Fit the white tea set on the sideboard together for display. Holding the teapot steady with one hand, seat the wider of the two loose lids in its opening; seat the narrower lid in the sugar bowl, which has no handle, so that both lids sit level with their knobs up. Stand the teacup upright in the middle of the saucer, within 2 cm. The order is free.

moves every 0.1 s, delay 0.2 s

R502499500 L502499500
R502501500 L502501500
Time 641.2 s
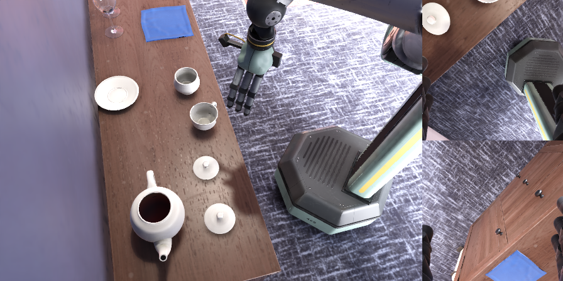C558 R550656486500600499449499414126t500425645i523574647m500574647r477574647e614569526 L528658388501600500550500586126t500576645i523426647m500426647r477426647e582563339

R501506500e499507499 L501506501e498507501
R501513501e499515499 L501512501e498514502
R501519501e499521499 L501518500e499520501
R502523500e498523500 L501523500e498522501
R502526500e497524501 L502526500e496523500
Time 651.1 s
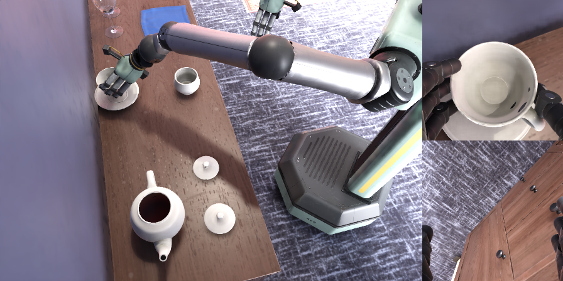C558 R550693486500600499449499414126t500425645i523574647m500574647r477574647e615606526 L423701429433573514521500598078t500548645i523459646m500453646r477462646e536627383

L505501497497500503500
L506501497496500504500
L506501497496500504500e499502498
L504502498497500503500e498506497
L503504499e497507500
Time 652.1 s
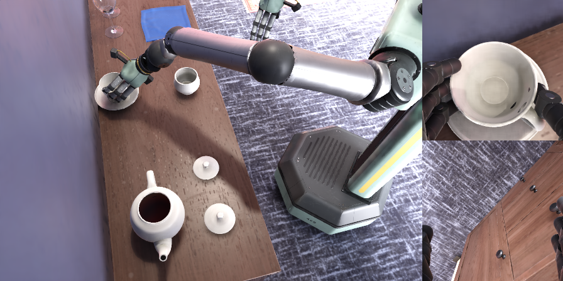C558 R550693486500600499449499414126t500425645i523574647m500574647r477574647e615606526 L425705427429569509521508597078t500548645i523459646m500453646r477462646e535628380

L501500500e498504503
L502501500
L501498500
L501498500
hold
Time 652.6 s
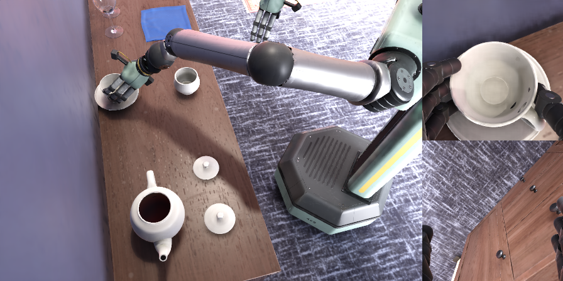C558 R550693486500600499449499414126t500425645i523574647m500574647r477574647e615607526 L425706427428569509521508597078t500548645i523459646m500453646r477462646e535629380

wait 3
Lt500493500i500503500m500506500r500502500
L502498500t500499500i500501500m500501500r500501500
L502497500t500501500i500499500m500499500r500499500
hold
L501496500t500501500i500498500m500499500r500499500
L501495500t500501500i500498500m500499500r500498500
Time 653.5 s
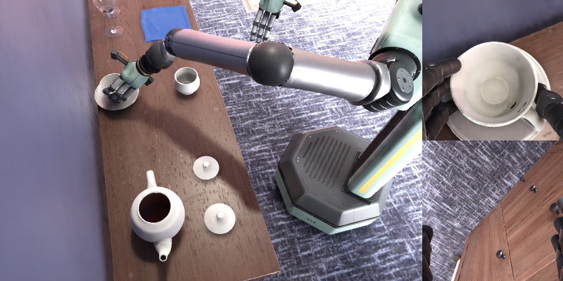C558 R550693486500600499449499414126t500425645i523574647m500574647r477574647e615607526 L425706427429569509521508597081t500550645i523459646m500451646r477461646e535629380

L502491500t500504500i500495500m500496500r500495500
L503486500t500508500i500489500m500492500r500489500
L506478498500500499500t500512500i500486500m500490500r500484500
L511472495500501497500t500512500i500486500m500489500r500484500
L520470488499501497500t500511500i500487500m500489500r500485500
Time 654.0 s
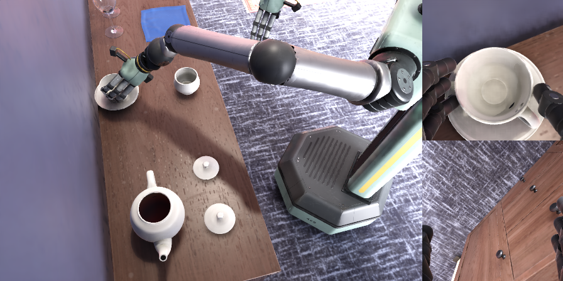C558 R550693486500600499449499414126t500425645i523574647m500574647r477574647e615607526 L425702427429569509521508597091t500555645i523452647m500446647r477454647e536627380

L529472483499501496500t500510500i500489500m500490500r500488500
L533477481500501496500i500492500m500494500
L531483482500501496500t500503500m500498500e513491472
L526490485t500499500m500501500
L521493488500501497500t500499500m500502500
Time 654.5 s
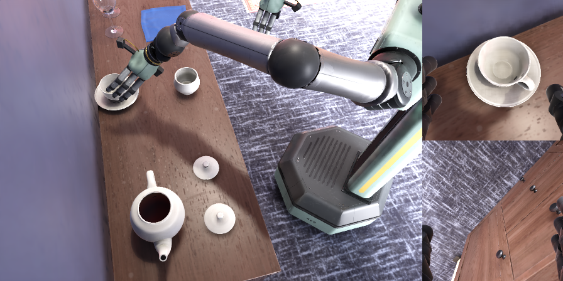C558 R550693486500600499449499414126t500425645i523574647m500574647r477574647e615607526 L436689421433573511523507597119t500568645i523435647m500432647r477435647e544617369

L516496491
L511497495
L506498498
hold
hold
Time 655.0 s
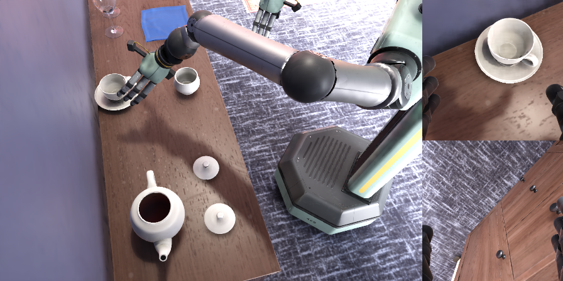C558 R550693486500600499449499414126t500425645i523574647m500574647r477574647e614606526 L446686415436576512524506597117t500568645i523433647m500434647r477434647e549615359

Lr500499500
Lt500501500i500494499m500499500r500494499
Lt500504500i500482494m500496500r500486496
Lt500506500i500476491m500494500r500474489
Lt500506500i500476488m500494500r500473487
Li500483490m500496500r500480489
Li500489492r500490493
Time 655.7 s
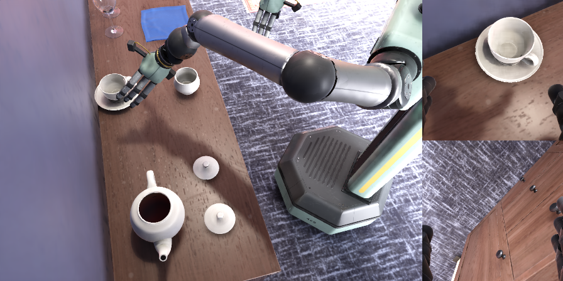C558 R550693486500600499449499414126t500425645i523574647m500574647r477574647e614606526 L446686415436576511524506597124t500572645i523418642m500430647r477421643e549615359

Li500492494r500494495
Li500495496
L503499499t500498500m500502500
L508500494500500499500t500494500i500499499m500506500
L514501486500500498500t500491500m500509500
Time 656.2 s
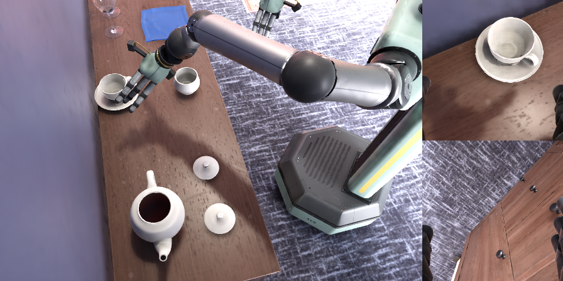C558 R550693486500600499449499414126t500425645i523574647m500574647r477574647e614606526 L446686415436576511524506597126t500576645i523399631m500426646r477399631e549615359

L521503478500500498500t500490500m500510500
L527505472499501497500t500489500m500510500
L532506467499501496500t500491500m500511500e517514463
L536507463500501495500t500493500m500511500
L537509461500501495500t500494500m500511500
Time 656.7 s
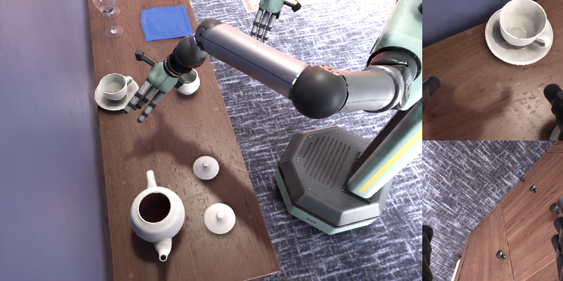C558 R550693486500600499449499414126t500425645i523574647m500574647r477574647e614606526 L453687408438577512525505597112t500566645i523398629m500436647r477397629e554617349

L536509462500501495500t500494500m500511500
L532507468499501496500t500493500m500512500e516536468
L527506473499500496500t500493499m500512500e509543475
L524506475499500496500t500492499m500512500e506547480
L520505478t500491500m500505500e504542487
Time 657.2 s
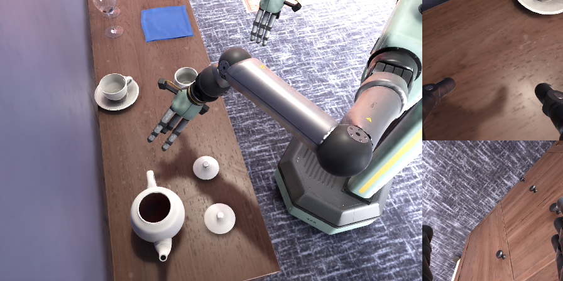C558 R550693486500600499449499414126t500425645i523574647m500574647r477574647e614607526 L473693387445582513528503596083t500555646i523397629m500454647r477397629e566633326

L515503485500500498500t500491500m500505500e502531493
L511501491499500498500t500491500e507500495
L512502489t500491500e518477492
L513503487499500499500t500499500e522474492
L512501488500500499500t500497500i500502501m500507499r500501501e520479493
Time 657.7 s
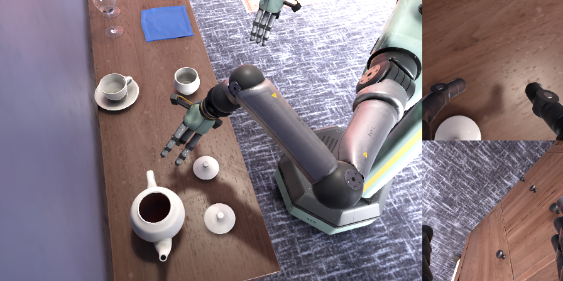C558 R550693486500600499449499414126t500425645i523574647m500574647r477574647e614607527 L482695379448584514529501596063t500545645i523397629m500464647r477397629e569650319

L511502489i500500499m500501500r500500499e516483496
L513503487500501498500t500495500i500499500m500499500e520482495
L522506478500501497500t500496499i500499500m500502499r500500499
L528507473500501497500t500497500m500498500r500496497
L526506475501501497500t500498500i500500501r500496496
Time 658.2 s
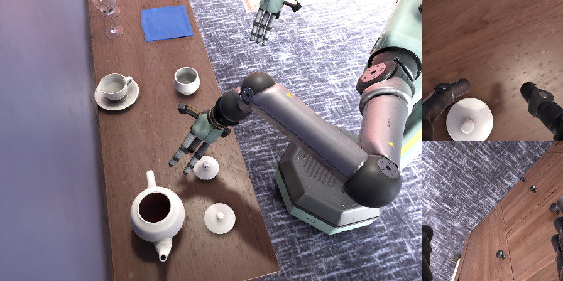C558 R550693486500600499449499414126t500425645i523574647m500574647r477574647e614607526 L488697372451586513529502596054t500539645i523398629m500468647r477399631e580638316

L519506481
L512506488500501498500r500499499
L507505494i500499499
hold
hold
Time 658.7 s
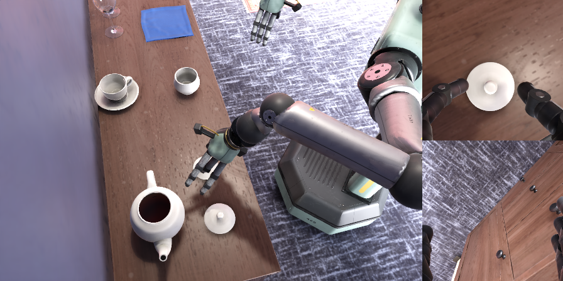C558 R550693486500600499449499414126t500425645i523574647m500574647r477574647e614607526 L500701361455588515531500595052t500536645i523399630m500466647r477397629e596631313

hold
L501506500t500497500m500503500
L501514501t500495500m500505500
L500518502t500495500
L501519502t500495500m500505500
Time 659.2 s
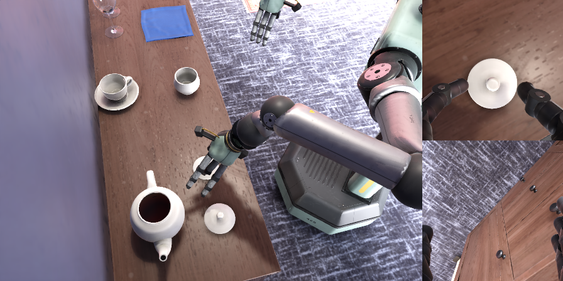C558 R550693486500600499449499414126t500425645i523574647m500574647r477574647e614607526 L500703360456589515531500595051t500535645i523399630m500467647r477397629e596631313

L501515501t500495500m500505500
L501509501t500495500m500505500
L502504500t500495500m500505500
Lt500495500m500505500
Lt500495500m500505500
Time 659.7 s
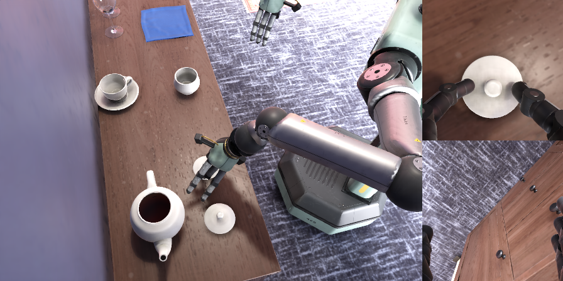C558 R550693486500600499449499414126t500425645i523574647m500574647r477574647e614607526 L500712361456589515531500595039t500530645i523399630m500473647r477397629e595633312

Lt500495500m500505500
Lt500495500m500505500
Lt500495500m500505500
Lt500495500m500505500
Lt500495500m500505500
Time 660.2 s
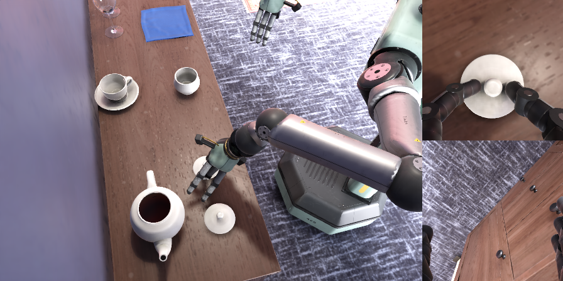C558 R550693486500600499449499414126t500425645i523574647m500574647r477574647e614607526 L500713361456588515531500595024t500522645i523399630m500481647r477397629e595633312

Lt500495500m500505500
Lt500500499m500506500
L501499501t500497499i500499499m500505498
L501497501t500493497i500501501m500511495r500504504
L500490503t500488495i500505504m500516492r500506505
L500482506500502501500t500489496i500507506m500513494r500506505
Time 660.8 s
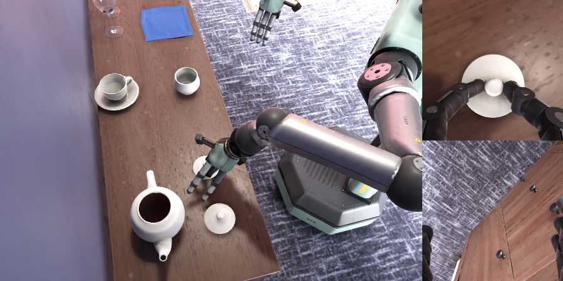C558 R550693486500600499449499414126t500425645i523574647m500574647r477574647e614607526 L500712361456588515531500595017t500519645i523399630m500484648r477397629e595633312

L498479517500505501500t500493498i500507506m500508497r500506505
L495479529500507500500t500494498i500506505m500507497r500506505
L492481539500509500500t500493498m500509497r500506505e467516506
L490482544500510500500t500492497i500503502m500511496r500505504
L493487535500508500500t500491497i500502502m500513495r500504503
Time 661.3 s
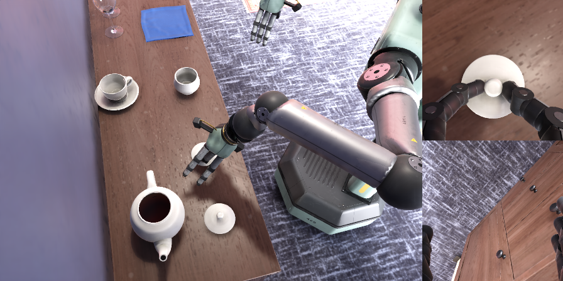C558 R550693486500600499449499414126t500425645i523574647m500574647r477574647e614607526 L498704370457588518539500592015t500518645i523407638m500485646r477406636e591633313

L496492524500506500500t500490496i500502501m500515494
L498493518500504500500t500489496i500502501m500517493
L498493517500504500500
L497494517500504500500e478519509
L497494517500504500500e482510509
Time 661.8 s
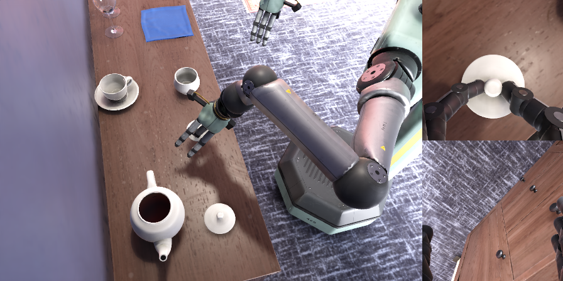C558 R550693486500600499449499414126t500425645i523574647m500574647r477574647e614607526 L494698385459588523550500587014t500517645i523414642m500485646r477410640e575643317

L497494518500504500500e490490508
L497493519500504501500e497470509
L497492520500504501500e499462512
L498493521500505501500e498467513
L496493524500506500500
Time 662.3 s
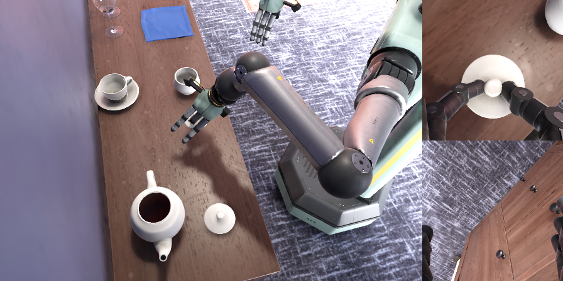C558 R550693486500600499449499414126t500425645i523574647m500574647r477574647e614606526 L492696394461588526555500583014t500517645i523416643m500485646r477411640e568641321

L493490535501508500500
L491489545501510500500
L490490550500511501500
L490491551500511501500
L491493548501511500500
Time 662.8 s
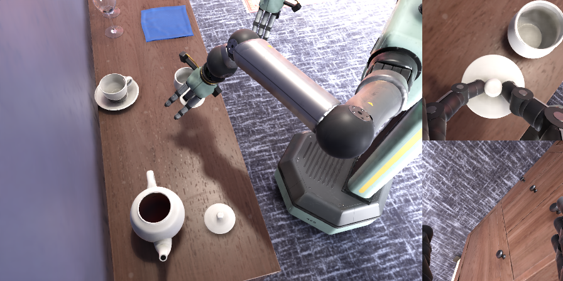C558 R550693486500600499449499414126t500425645i523574647m500574647r477574647e614607526 L487692413466589531567500574014t500517645i523416643m500485646r477411640e564623333

L492496542501510500500
L494499534501508501500
L496502525501506501500
L498504514t500490497m500515494
L499504507500502500500t500494498m500510496r500501501
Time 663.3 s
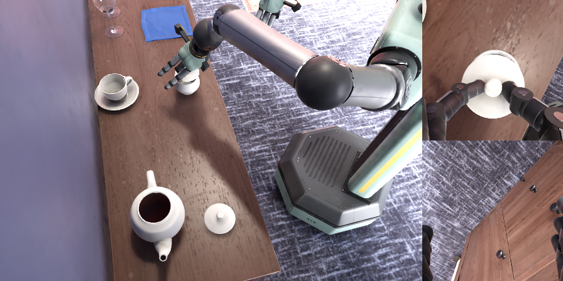C558 R550693486500600499449499414126t500425645i523574647m500574647r477574647e614607526 L482691436471589537579500561014t500517645i523416643m500485646r477411640e555612353

Lt500496499i500494496m500507498r500500499
Li500493496r500498499
L501499500501500501500i500493495r500498499
Li500494496m500508497r500502501
Lr500501500
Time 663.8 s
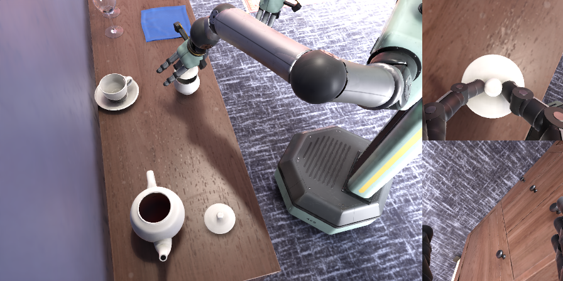C558 R550693486500600499449499414126t500425645i523574647m500574647r477574647e614606526 L482693438473589537581500559016t500518645i523413641m500485647r477410639e553612356

L502499500t500495498i500501500r500498499
L501501499i500501500
L501503498
L501504497i500503502
L501504497i500505503e496506500
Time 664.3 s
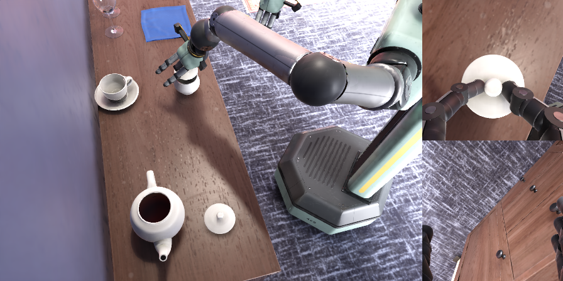C558 R550693486500600499449499414126t500425645i523574647m500574647r477574647e614607526 L481694438472588538581500559015t500518645i523411639m500485647r477411640e553613356

L501504499
L501504500
L501504500
L501504500
L501503500
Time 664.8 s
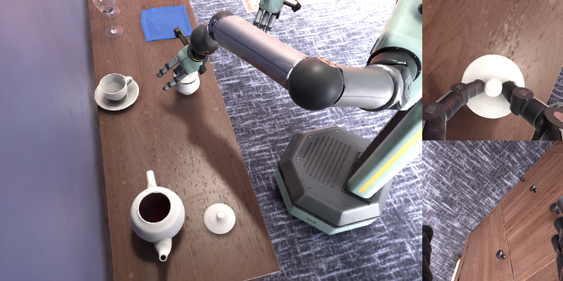C558 R550693486500600499449499414126t500425645i523574647m500574647r477574647e614607526 L481696437472588538581500559015t500518645i523415642m500485647r477410639e552615355

L501502500
L502501500
L502501500
L501499500t500494498i500501500m500509497
Lt500492497i500503501m500511496r500499499
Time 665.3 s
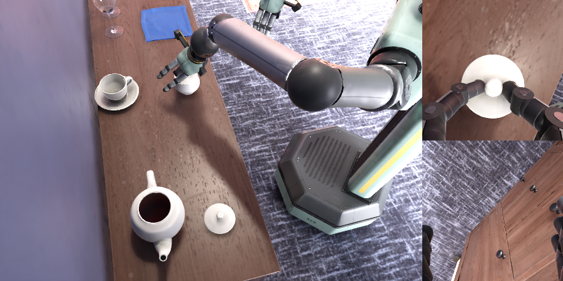C558 R550693486500600499449499414126t500425645i523574647m500574647r477574647e614607526 L481698437472588538581500559016t500518645i523415642m500485647r477410639e551616354

Li500504502r500501500
Li500504502
Li500504502
hold
Lt500493498m500510497
Lt500497499i500500501m500505499r500498499
L502498501t500501500i500499499m500500501r500499500
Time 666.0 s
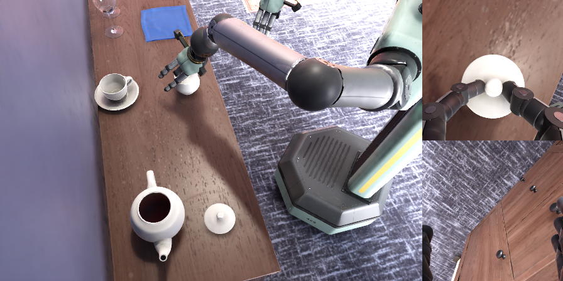C558 R550693486500600499449499414126t500425645i523574647m500574647r477574647e614607526 L481698437472588538581500559015t500518645i523421645m500485646r477416643e551616355

Lm500499500
L501497501t500501500
L501497500t500501500m500499499
L501497500t500502500i500496499m500498500r500498499
L502493500500499500500t500506500i500494498m500494500r500496497
L502486500500498499500t500508500i500487493m500491500r500490493
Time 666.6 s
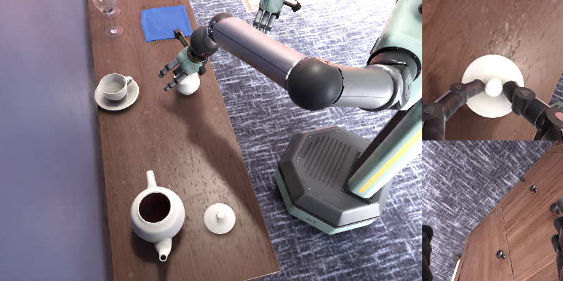C558 R550693486500600499449499414126t500425645i523574647m500574647r477574647e614607526 L481698437472588538581500559019t500520645i523420644m500483647r477415643e551615355

L502481499502496498500t500511500i500487491m500489500r500493495
L501481497504492496500t500512500i500488491m500488500r500487490
L501483491505488494500t500512500i500489492m500488500r500491493
L501484485506485494500t500513500i500493495m500488500
L501486480507484493500t500513500i500495496m500488500
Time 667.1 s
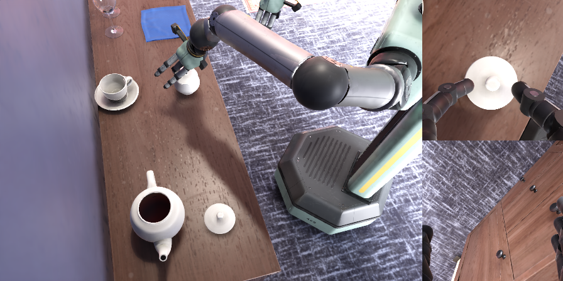C558 R550693486500600499449499414126t500425645i523574647m500574647r477574647e614607526 L481690436473588539575494566043t500531645i523405635m500470647r477407637e553614354

L501488478507485493500t500513500m500488500r500496497
L501490477506485493500t500513500m500488500r500496497
L502492476506484493500t500513500i500499499m500488500
L502493476507484493500t500513499m500488499r500496496
L501493476507485493500t500513499m500488499
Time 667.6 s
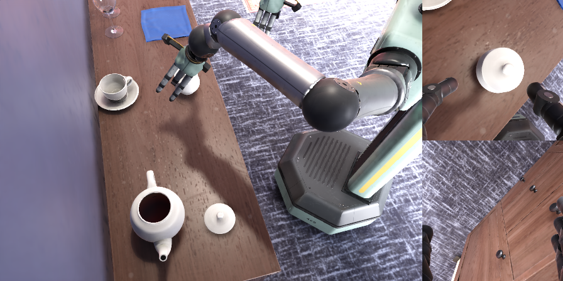C558 R550693486500600499449499414126t500425645i523574647m500574647r477574647e614607526 L481684425472586542551476583078t500549646i523398630m500453647r477402633e557617344

L501493475506484493500t500514500m500488500r500496496e505515484
L501494476506484493500t500513500m500487500
L501495476506485494500t500513500m500488500r500496496
L501496475506485493500t500510500m500490500
L501495475506484493500t500506500
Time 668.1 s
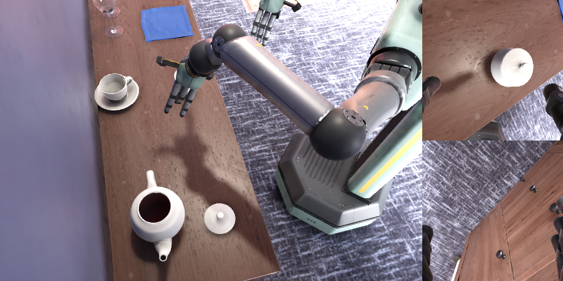C558 R550693486500600499449499414126t500425645i523574647m500574647r477574647e614607526 L481681412470584544521460589115t500567645i523398629m500434647r477401633e562625334

L501496476506484493500t500503500m500497500
L502496476507485493500
L502496476507485493500r500496496
L501496475506484493500
L501497475506484493500
